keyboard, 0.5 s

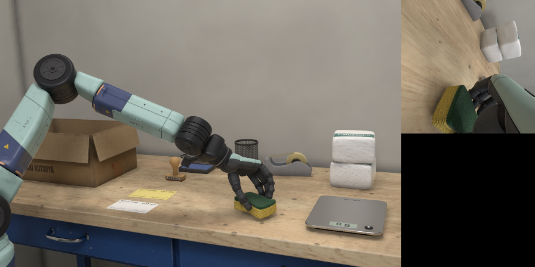R 127 402 1123, 38 86 -33, 73 -6 68, 46, tips 15 13 125, 21 75 126, 4 73 125, -13 69 122, -28 69 109. Camera 1338, -1 19 98, 100 4 0

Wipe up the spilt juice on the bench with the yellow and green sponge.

> d5 r4 w2 q1 x15
